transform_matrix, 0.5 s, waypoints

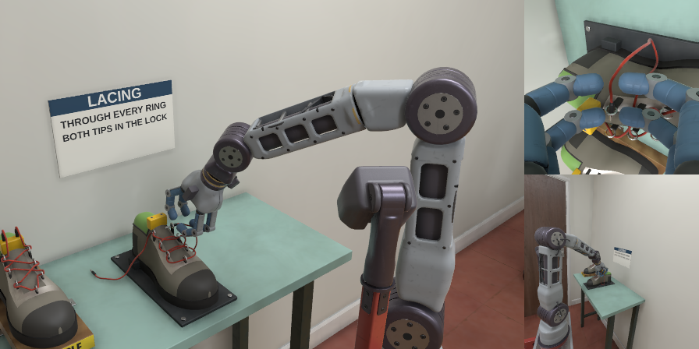R 734 289 125, 50 27 -83, -82 -16 -55, 12, tips 18 -14 131, 18 14 131, -18 14 131, -18 -14 131. Base. Camera -189 696 697, 76 -51 -41, -55 -84 2
matrix: 0.276 -0.823 0.497 0.734 -0.951 -0.157 0.267 0.289 -0.142 -0.546 -0.826 0.125; gripper: 0.012; thumb: 0.018 -0.014 0.131; index: 0.018 0.014 0.131; middle: -0.018 0.014 0.131; ring: -0.018 -0.014 0.131
base: 0.000 0.000 0.000

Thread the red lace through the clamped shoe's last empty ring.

matrix: 0.077 -0.784 0.616 0.728 -0.997 -0.075 0.029 0.303 0.023 -0.616 -0.787 0.132; index: 0.018 0.015 0.131; middle: -0.018 0.015 0.131; ring: -0.018 -0.014 0.130
